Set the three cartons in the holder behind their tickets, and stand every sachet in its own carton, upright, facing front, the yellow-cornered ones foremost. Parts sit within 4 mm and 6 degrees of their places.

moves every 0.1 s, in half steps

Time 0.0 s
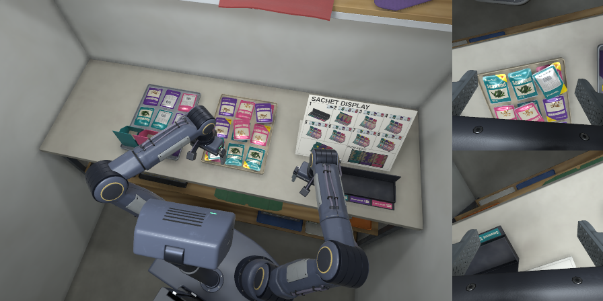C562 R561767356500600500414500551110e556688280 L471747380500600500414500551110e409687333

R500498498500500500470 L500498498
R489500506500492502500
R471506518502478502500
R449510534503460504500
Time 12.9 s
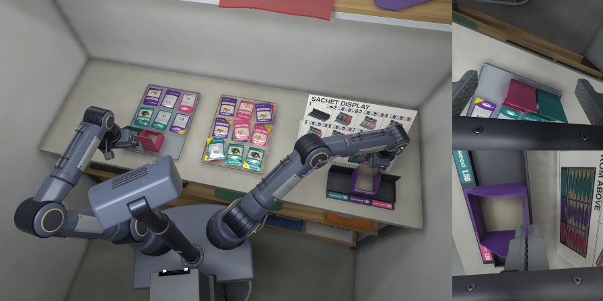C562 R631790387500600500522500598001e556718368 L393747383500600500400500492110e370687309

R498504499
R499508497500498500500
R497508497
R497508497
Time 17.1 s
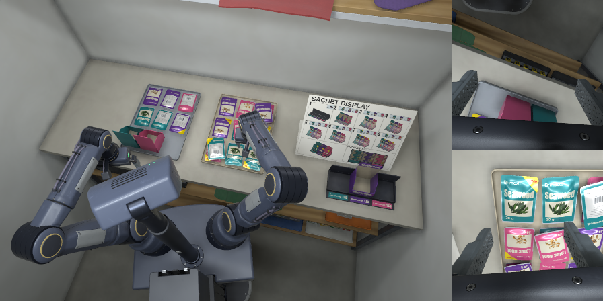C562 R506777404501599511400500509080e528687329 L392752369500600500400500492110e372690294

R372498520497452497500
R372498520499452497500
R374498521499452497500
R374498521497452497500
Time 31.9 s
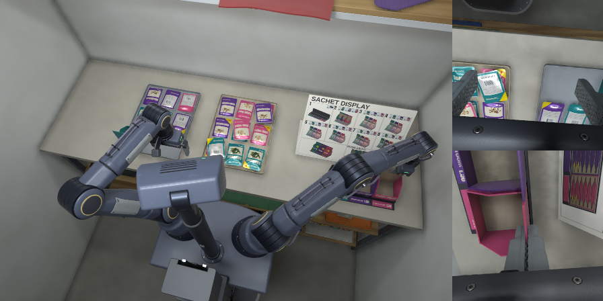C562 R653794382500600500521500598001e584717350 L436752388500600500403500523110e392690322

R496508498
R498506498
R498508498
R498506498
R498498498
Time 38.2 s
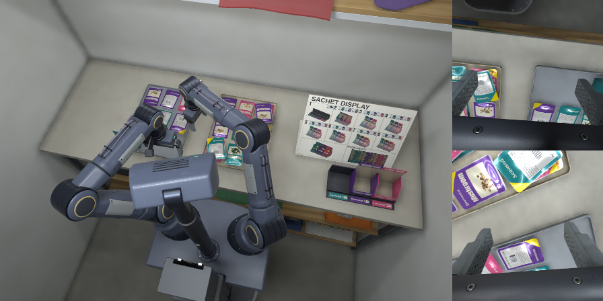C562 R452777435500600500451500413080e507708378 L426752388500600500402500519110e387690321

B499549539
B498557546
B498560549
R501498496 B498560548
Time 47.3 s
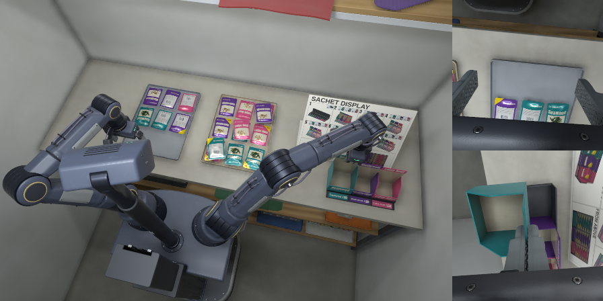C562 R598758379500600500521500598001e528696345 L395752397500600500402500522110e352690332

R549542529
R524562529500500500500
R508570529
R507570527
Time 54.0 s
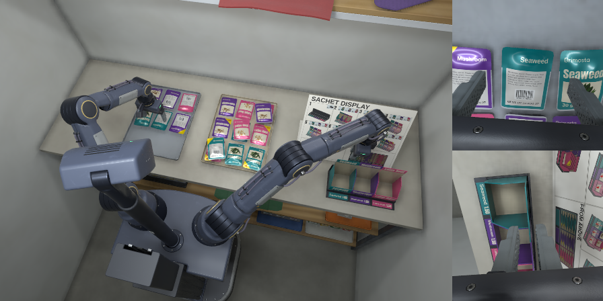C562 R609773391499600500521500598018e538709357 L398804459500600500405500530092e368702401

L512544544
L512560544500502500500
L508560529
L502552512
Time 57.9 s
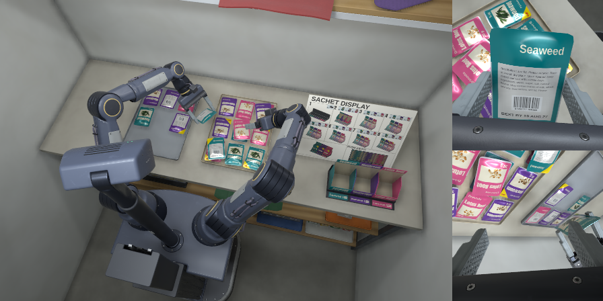C562 R512760423443573537423469444090e520690332 L465775440549576458427510432079e386706408

R397476519548456486500 L578474474477470493500
R407478516544462486500 L566480476478474495500
R426480513536470487500 L551482480482482496500
R448486509525480491500 L536486489488488496500
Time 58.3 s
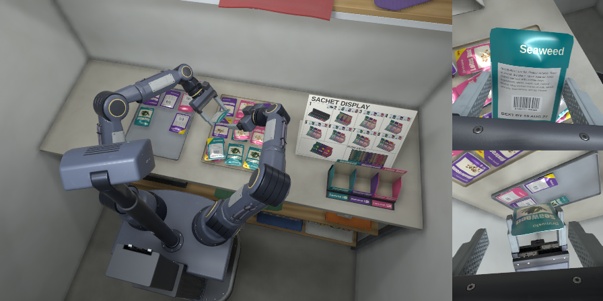C562 R494757426440567543440497420090e517689329 L478770436559568456440501420079e391707408

R471492504513490496500 L519492492494492497500
hold
L498498498
R498498498500500500500
R496500499
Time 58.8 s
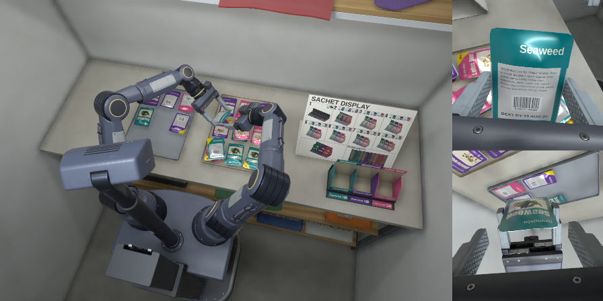C562 R492756427439567544442500419090e517688329 L480770435561567457442500419079e391707408

R485512506
R476524515
R474526517
R476522513
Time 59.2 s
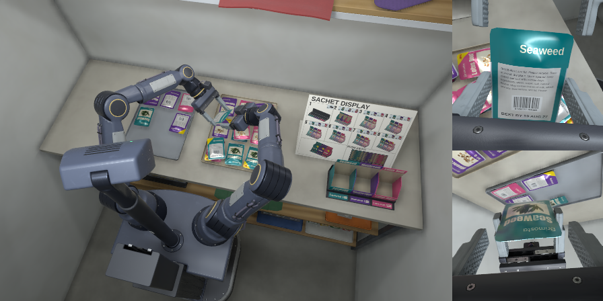C562 R487761430439567543442500419090e519689332 L480770435561567457442500419079e391707408

R481514510
R487508504500500500488
R494504501
hold
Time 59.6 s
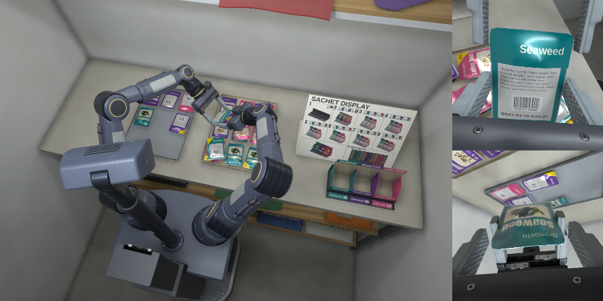C562 R485763431439567543442500419090e519690335 L480770435561567457442500419079e391707408

hold
hold
hold
L498498500500500500513
hold
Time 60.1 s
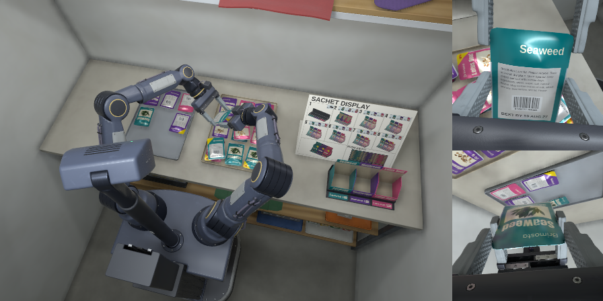C562 R485763431439567544442500419080e519690335 L480770435560567457442500419080e391707408

hold
L498500498
R502494496 L496496499
R518478484 L485482508
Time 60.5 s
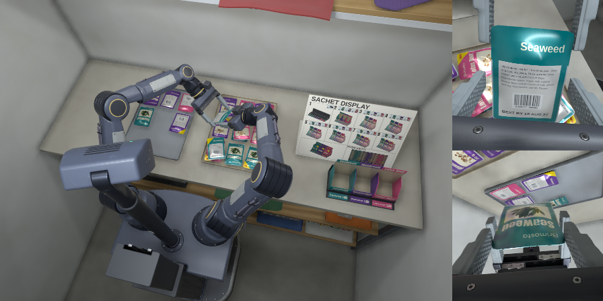C562 R486762431439567543442500419079e519690335 L480769436560567457442500419092e391707408

R536462468 L467470518502500500500
R557450449495506495500 L443476523508506501500
R574448431487514490500 L422490528516512502500
R585456420480520483500 L406512528524520505500
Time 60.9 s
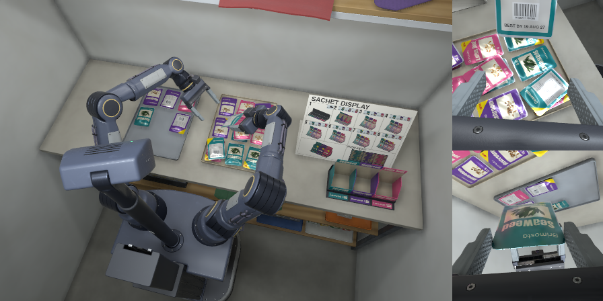C562 R500752419446572543436498423079e514687323 L466766441557571459437506423092e386705406

R592470415472526480500 L398530527528524506500
R600482414468534480500 L396540525529526508500
R610492415467538478500 L394544526531528508500e461496493
R615500422467540478500 L398544523531530510500e463498493
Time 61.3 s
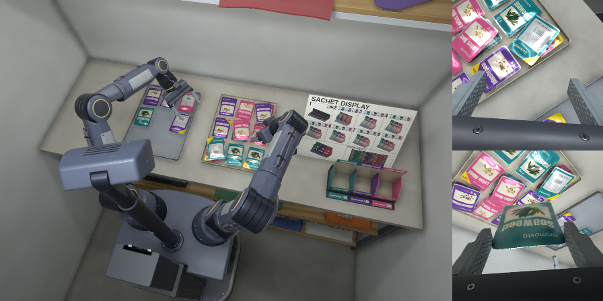C562 R522749401468588536419494442079e506686312 L444775447546582466422518440092e378703404

R618506431469542478500 L398544523529530510500
R623510439470544480500 L398544525527530512500
R626514448472544482500 L396544525527530512500
R626520458476540485500 L400544523527532512500
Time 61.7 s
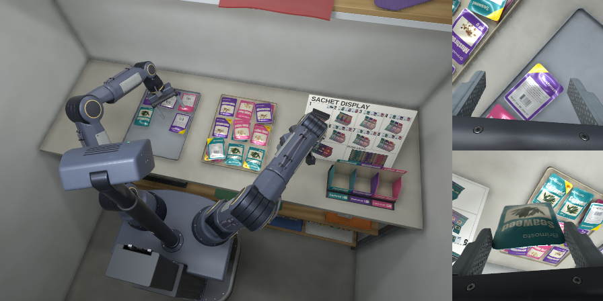C562 R548751389490597523404497472079e506686313 L422785453532591475410521463092e371703402

R630524464480540485500 L396544525526532514500
R626524474483536490500 L398542523524532515500
R628526480485534492500 L396542525524532515500
R627530488489532494500 L398542525522532515500
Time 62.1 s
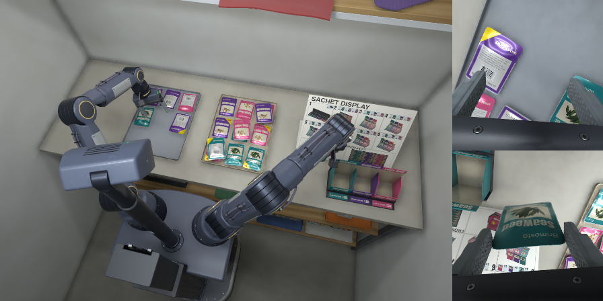C562 R576757384501599512400501498079e516688324 L400794458517598486402516490092e366703400

R624532494493530495500 L398542525522532517500
R623534500494526499500 L404538524520532517500
R614534505496522501500 L419532520516528516500
R594530506498518502500 L433526516512520514500
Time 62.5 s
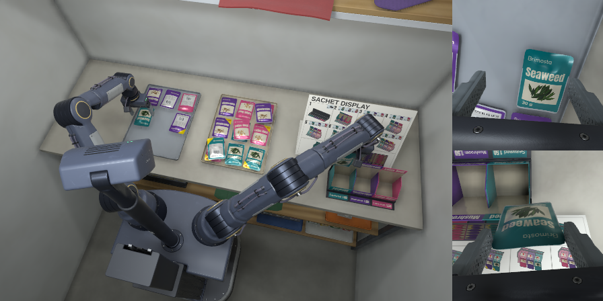C562 R601764385502600507401501516079e532697337 L381802463504600497401504513092e362704400

R574524506500514502500 L448518511509516511500
R538512505502508500500 L473508507505508505500
L490502501
R498496498
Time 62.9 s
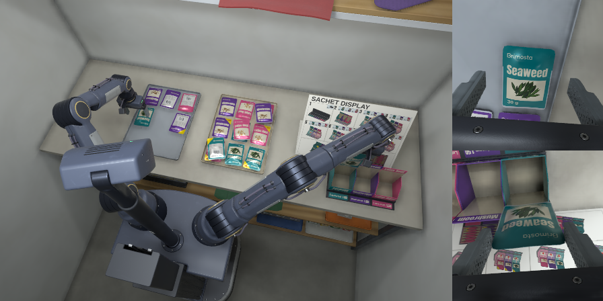C562 R608766386501600507402500521079e539704343 L376804465500600500402500518092e360704400

L498500498500500500500
R498500500 L500504500500500500493
R500514500 L503524508
R500530500498500500500 L504544517
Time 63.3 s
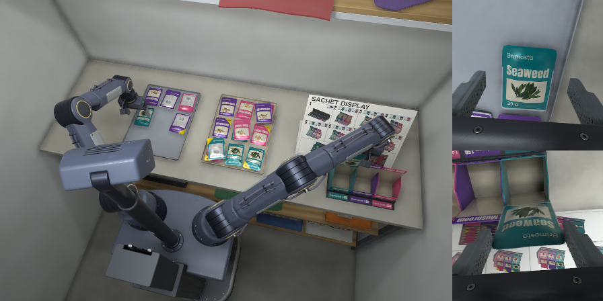C562 R608769386502600507402500521079e539704343 L377808466500600500402500518092e361705401

R500546500e510510499 L504556517
R498558500 L502556512
R498568500 L501546504
R498574502 L500532500
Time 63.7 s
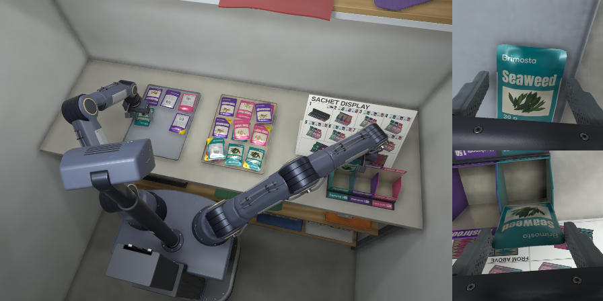C562 R608782386502600506402500521079e541706343 L377819468500600500402500518085e362712408

R499568504 L500520498
R500558502 L498510498
R500544500 L496504499
R498532500 L494502499
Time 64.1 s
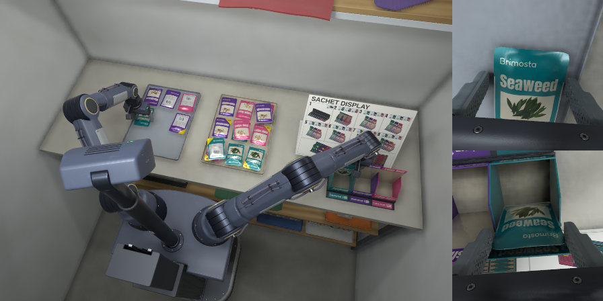C562 R609794387502600507402500521079e544710345 L377821469500600500402500518085e362713409

R498522500 L496502499
R498516500 L496504499
R498510500 L496508499
R498506500 L496508498
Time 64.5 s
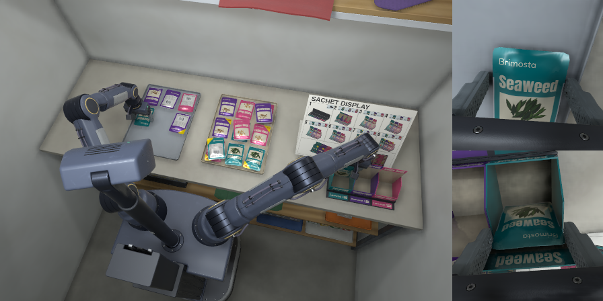C562 R609798387502600507402500521079e545711345 L377822469500600500402500518085e362714410

R498502498 L496506498
R498500498 L496504498
hold
L498502498500500500490
hold
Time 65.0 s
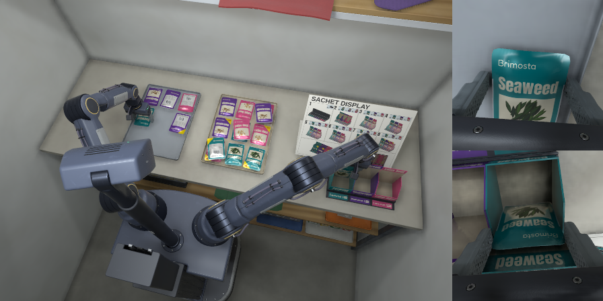C562 R609799387502600507402500521079e545711345 L377823469500600500402500518085e362714410

hold
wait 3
L498500500500500500495
hold
hold
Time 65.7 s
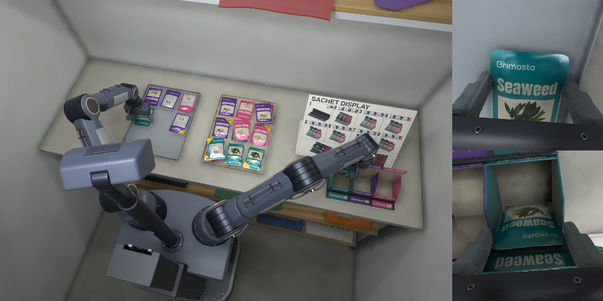C562 R609799387502600507402500521079e545711345 L377823469500600500402500518079e362714410

R498498500500502500503 L498482500
L498462500
R498496498 L500444498
R499492496 L506434497498498498500
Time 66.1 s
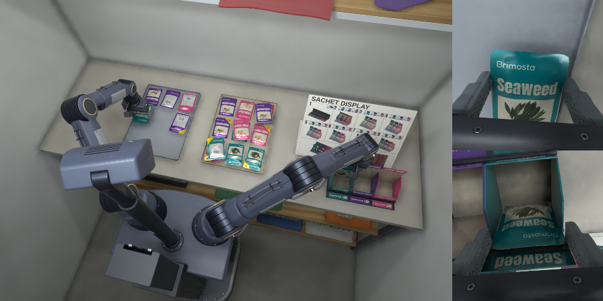C562 R609798387502600506402500522082e545711345 L377815469500600500402500518079e362711407

R498478498 L523426491497492494500
R498462498 L541424483493484489500e499476476
R498442498 L562434476490476485500
R494428501500502502507 L576448472486470482500
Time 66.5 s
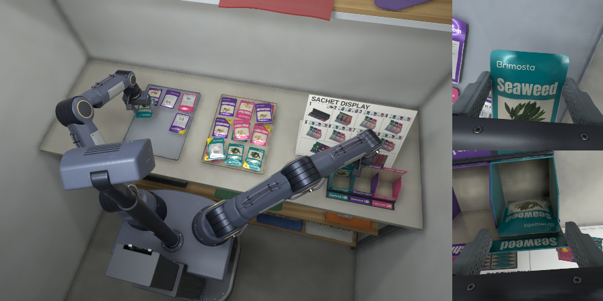C562 R608789387502600507403500522089e543709344 L388800465509599495401510504079e362705402

R468418512499510508500 L586460471484466482500
R441414523498522514500 L593466470484464482500
R411430533495534520500 L593472468484464482500
R392454540493542525500 L591476467484464482500
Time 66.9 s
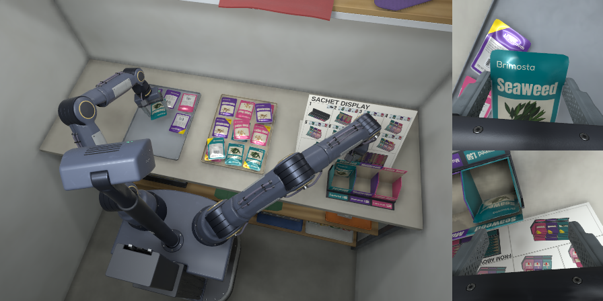C562 R594773393491599505409490541089e538703344 L408793458524596488405521476079e366703400

R379472547490546527500 L593480468482462482500
R377482546490546527500 L593482470482464484500
R375486548490548529500 L595482468480464485500
R375492546490546529500 L595480468480464485500
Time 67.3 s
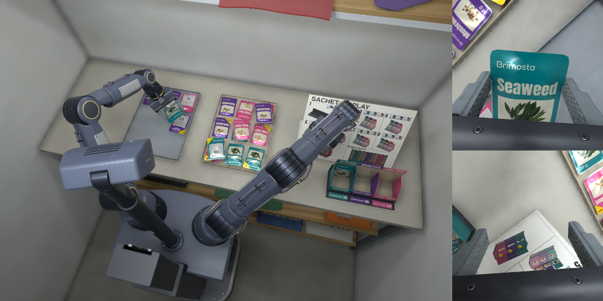C562 R568770403473596504432478570089e531699345 L428789452539591483418525448079e370701400

R375494546488546529500 L595480468480464485500
R375494546486544526500 L593482468479464487500
R377494547486544526500 L591484467479464487500
R375494548484544528500 L593482470479466487500
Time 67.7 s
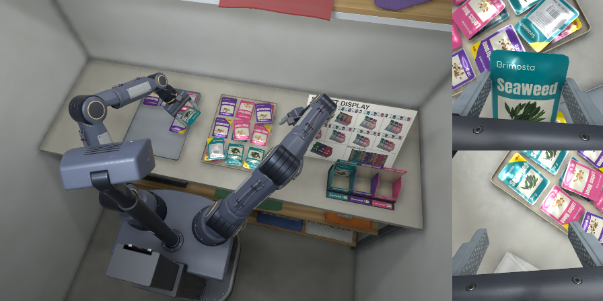C562 R542769414457590506463476590089e526696346 L448786446552584482438522425079e375701401

R377494547484542528500 L591482469479466489500
R375494548484542528500 L593482468477466489500
R377494545482540528500 L591482469477468489500e527502508
R377492545482538528500 L588482471479468491500e527504508
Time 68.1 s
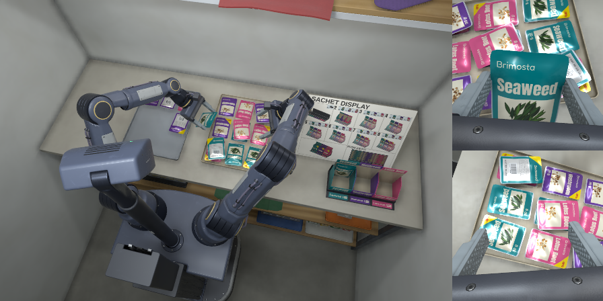C562 R516768424441580510496485599089e523694349 L469782439562576482460511409079e381700401

R383492543483536526500 L580484474481472493500e530502504
R398492537483532524500 L566484476483476494500e528502500
R413494531485526520500 L551486480487480494500e524502501
R436496524490518515500 L536490487491486495500e518502500
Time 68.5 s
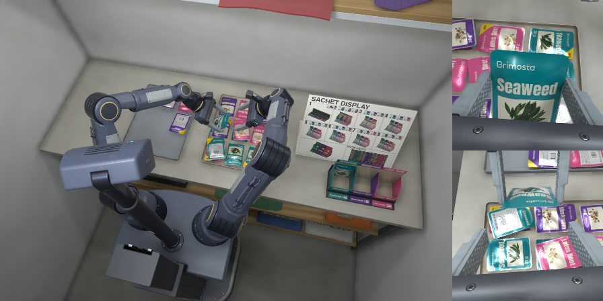C562 R495767432432572514519499598089e520694352 L482780435568572484476501403079e387701401

R466496512497510508500 L519494492494494497500
R490498501500504502500
R498498498
L498498498
hold
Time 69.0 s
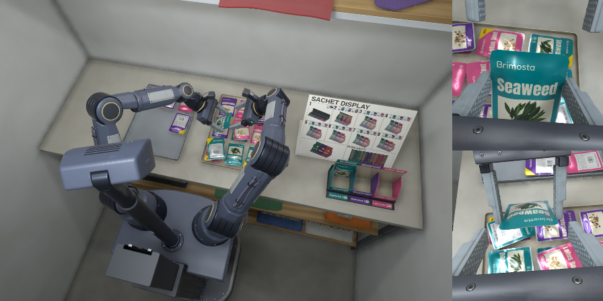C562 R493767433431571516522500598089e520694352 L484779435568571484478500403079e389701401

hold
hold
R500500500
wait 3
R484512500
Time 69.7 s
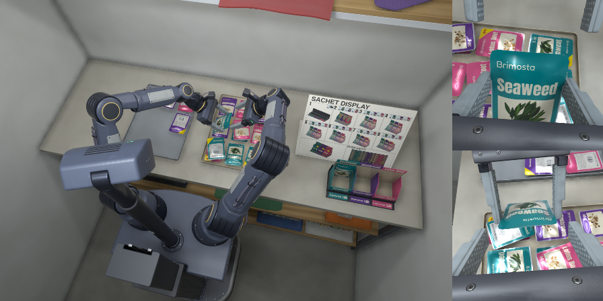C562 R493767433431571516522500598089e520694353 L484779435568571484477500403079e389701401

R469526504
R465530506
R471526506
R479516503500500500500
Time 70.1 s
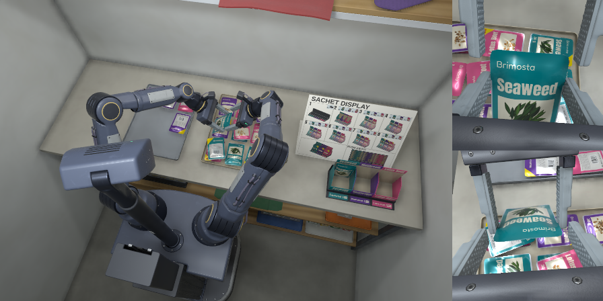C562 R487773434431571516522500598089e519695356 L484779435568571484477500403079e389701401

R486510500500500500488
hold
hold
hold
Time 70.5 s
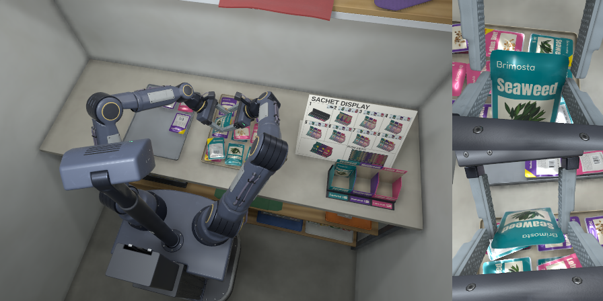C562 R485774435431570515522500598081e519696356 L484779435568571484477500403079e389701401

hold
hold
L498498498500500500513
hold
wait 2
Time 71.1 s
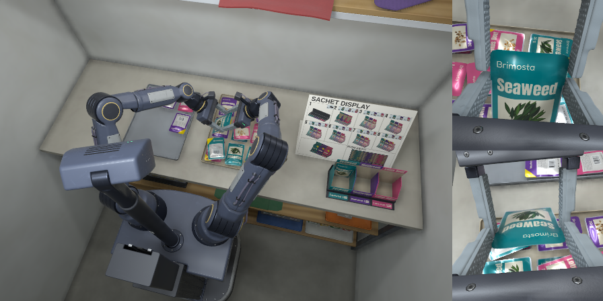C562 R485774435431570515522500598079e519696357 L484779435568571484478500403086e389701401

hold
hold
R500496498 L496496498
R519480492 L482480502
R542460485500498498500 L461466509502500500500
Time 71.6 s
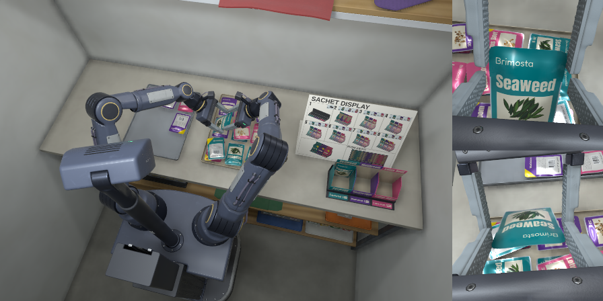C562 R487773434431571516522500598079e519695356 L483778435568571484477500403092e388700401

R568448473501488494500 L437470522510508503500
R588446463502478488500 L417486536517518506500
R603456455504468482500 L407508548525528511500
R610462448507462481500 L402524556530534514500
